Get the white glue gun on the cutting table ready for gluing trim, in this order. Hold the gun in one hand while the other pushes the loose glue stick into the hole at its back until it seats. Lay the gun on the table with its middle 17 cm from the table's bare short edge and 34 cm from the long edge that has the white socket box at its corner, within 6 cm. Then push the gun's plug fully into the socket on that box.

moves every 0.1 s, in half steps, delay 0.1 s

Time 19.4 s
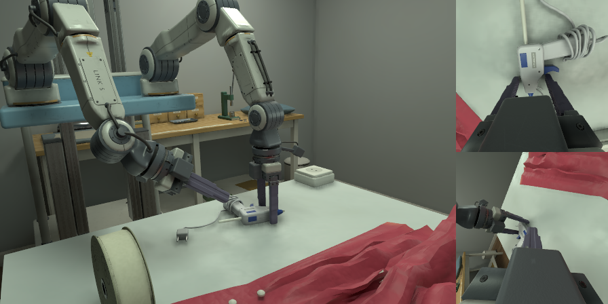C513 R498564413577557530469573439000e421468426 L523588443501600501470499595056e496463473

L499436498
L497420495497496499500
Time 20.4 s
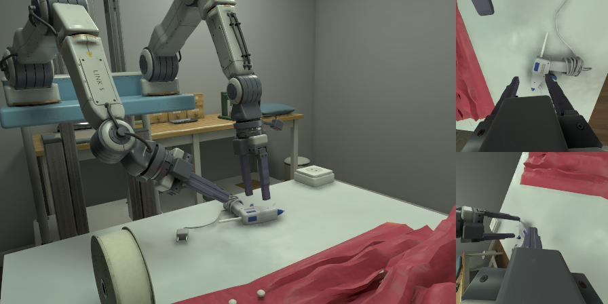C513 R498564413577557530469573439000e421468426 L515574436511599487441517579056e486448475

L449512470474456500500
L447510471473458502500
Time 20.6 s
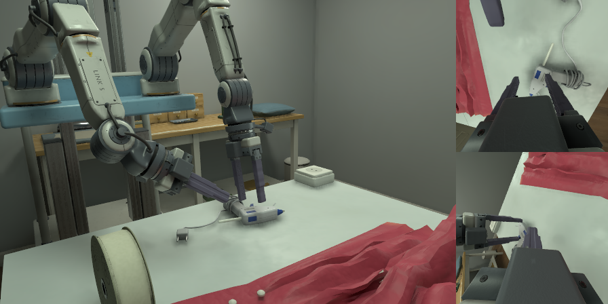C513 R498564413577557530469573439000e421468426 L511575434513597482432523570056e484448473

L443508472473458505500
L441504473470460509500
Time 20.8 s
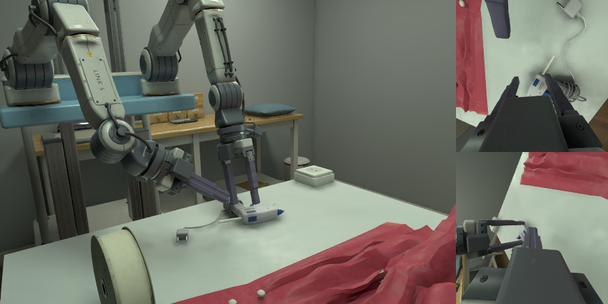C513 R498564413577557530469573439000e421468426 L507576432514596477426526562055e483448473

L436502476471460513500
L434500477470462516500
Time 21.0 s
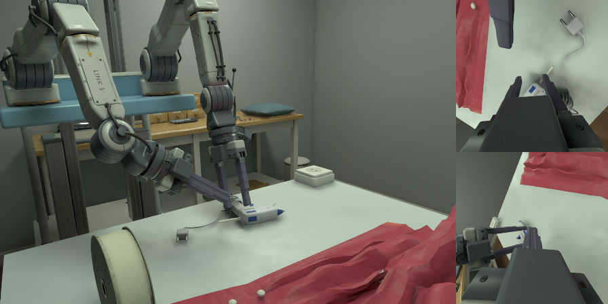C513 R498564413577557530469573439000e421468426 L502576429515594470417529548044e479447471

L431498479472464520500
L430494482473464521500
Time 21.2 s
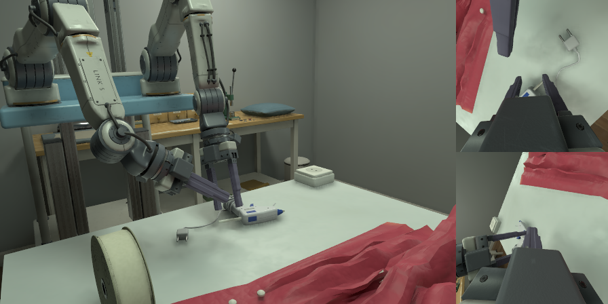C513 R498564413577557530469573439000e421468426 L496576428514592464411528537044e477447470

L431492484473466524500
L429494485474466526500
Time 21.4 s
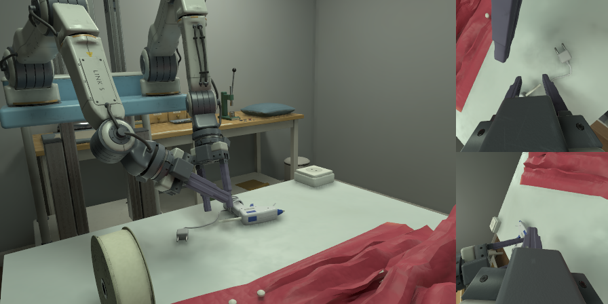C513 R498564413577557530469573439000e420468426 L490575426512590458407525525044e475447469

L429496487473468528500
L428498490477468531500
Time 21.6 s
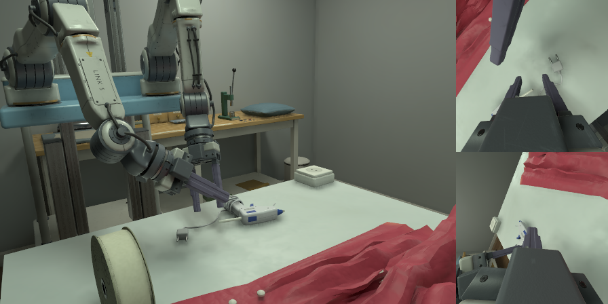C513 R498564413577557530469573439000e421468426 L485575425510587452403519515044e473447468

L430500494479470531500
L439502496483474529500
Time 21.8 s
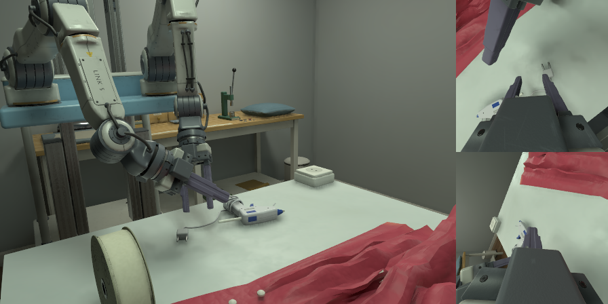C513 R498564413577557530469573439000e421468426 L479575424507585448401511505044e471448467

L452504499486480523500
L468502498491488515500
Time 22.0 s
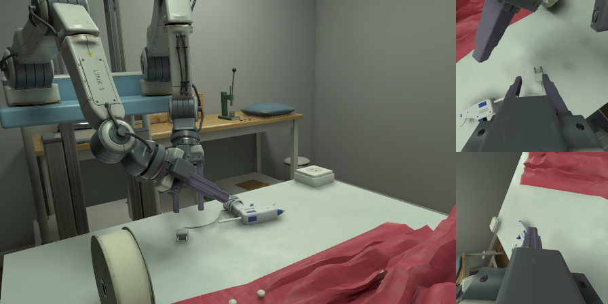C513 R498564413577557530469573439000e421468426 L475575424505583445400505500044e470449466

hold
hold
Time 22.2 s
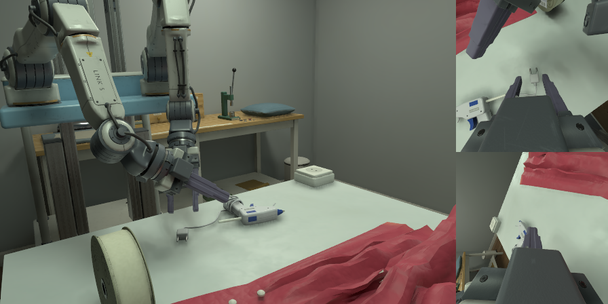C513 R498564413577557530469573439000e421468426 L473575424503582443400501496044e469450465

hold
hold
L499512498500498500491
